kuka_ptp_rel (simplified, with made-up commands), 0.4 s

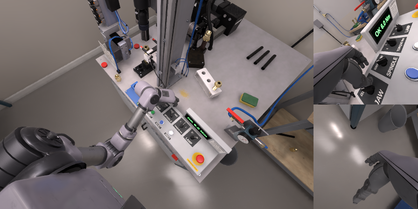R joints -29 11 63 0 -40 0, 8 -414 589, -67 -19 -72, 74 -5 -68, 96, tips 15 -12 123, 26 106 124, 5 106 125, -16 106 122, -40 102 103. L joints 2 -4 115 27 -83 -41, 465 157 932, 10 -10 -99, -70 70 -14, 38, tips 15 -22 124, 23 -74 125, 5 -74 125, -11 -40 66, -27 -38 59. Torso joints 547. Base. Head 40 68. Camera 204 36 1635, 29 24 -93, 64 -77 0

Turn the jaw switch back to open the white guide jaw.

R: PTP_REL {A1 0.10, A2 0.03, A3 0.04, A4 0.03, A5 -0.09, A6 -0.02}
L: PTP_REL {A1 -2.16, A2 3.51, A3 2.35, A4 3.01, A5 0.59, A6 1.40}
L: GRIP(41.7)
L: SET_thumb({thumb_x -0.6, thumb_y 2.9, thumb_z 1.2})
